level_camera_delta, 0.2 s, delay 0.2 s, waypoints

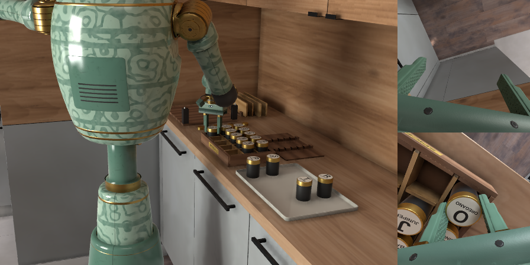R 65 611 1983, 1 100 0, -90 1 44, 47. L -530 311 2082, 0 100 0, -98 0 20, 110. Base. Camera 674, 0 30 95, 100 -1 0

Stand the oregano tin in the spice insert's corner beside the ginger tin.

R500500500500500500515 L500500499 B500500500
